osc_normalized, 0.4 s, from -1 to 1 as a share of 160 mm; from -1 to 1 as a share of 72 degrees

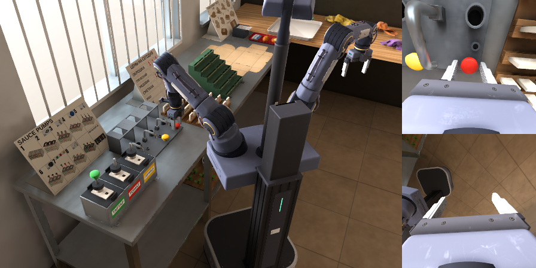R 182 -567 377, 0 0 -100, 0 -100 0, 110. L 473 295 31, 0 0 -100, 70 -71 0, 53. Base. Camera -1102 655 1232, 75 -24 -62, -30 -95 0

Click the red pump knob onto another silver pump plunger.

[0.000, 0.000, 0.000, 0.000, 0.000, 0.000, -1.00, 0.000, 0.000, 0.000, 0.000, 0.000, 0.000, 0.50, 0.000, 0.000, 0.000]
